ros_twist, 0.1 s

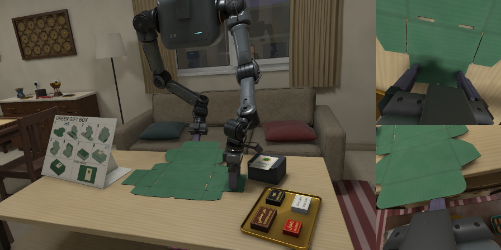R 165 18 16, 70 -1 -72, -1 -100 0, 0. L 505 277 16, 0 -7 -100, -100 1 0, 94. Base. Camera 1462 448 545, -90 -32 -29, -31 95 -10

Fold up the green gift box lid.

right_twist: {linear: {x: 0.048, y: 0.003, z: 0.222}, angular: {x: 0.00, y: 0.00, z: 0.00}}
right_gripper: {position: 0.000}
left_twist: {linear: {x: 0.000, y: 0.000, z: 0.000}, angular: {x: 0.00, y: 0.00, z: 0.00}}
left_gripper: {position: 0.094}
cmd_vel: {linear: {x: 0.000, y: 0.000}, angular: {z: 0.00}}
